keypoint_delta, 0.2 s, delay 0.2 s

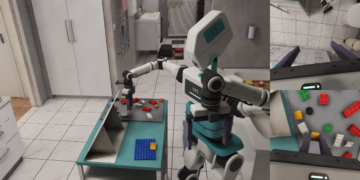R -92 952 1669, 0 100 0, 39 0 92, 30. L 238 617 775, 0 100 0, 99 0 10, 128. Base. Camera 1016, -2 44 90, 100 6 0

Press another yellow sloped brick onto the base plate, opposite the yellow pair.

R566494444520499527484499475 L500500500 B500500500
